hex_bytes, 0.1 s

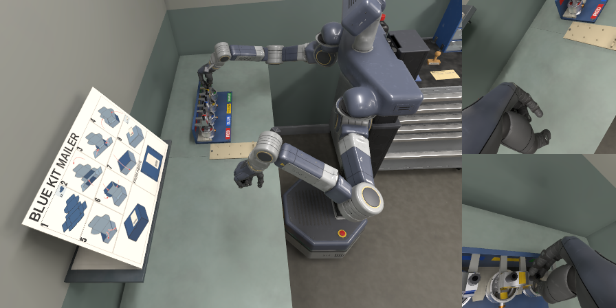R -206 918 1231, 0 100 0, -85 0 53, 1, tips 9 38 123, 24 52 125, 7 57 126, -10 41 57, -21 41 52. L 3 833 556, 24 96 -11, 87 -26 -42, 12, tips 15 -27 124, 15 -65 125, 7 -43 74, -10 -40 66, -22 -39 60. Base. Camera 1074, -7 77 64, 100 9 0

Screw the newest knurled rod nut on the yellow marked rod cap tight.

8008008007FE802894FFF8008008008008008008008008008008008008008008007FA7FE803800800800E0D800800800800800800800800800800800800800800800800800800
